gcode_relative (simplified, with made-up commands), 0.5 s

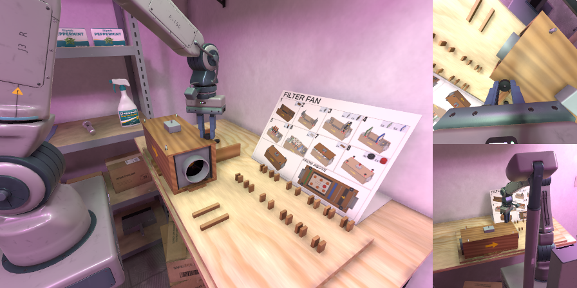R 489 63 176, 0 0 -100, -66 75 0, 23. Base. Camera 210 -458 416, 46 78 -42, 85 -53 -4

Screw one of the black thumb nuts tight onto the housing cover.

G91 G1 X0.0 Y0.0 Z0.0 A0.0 B-0.2 C2.9 S35.3
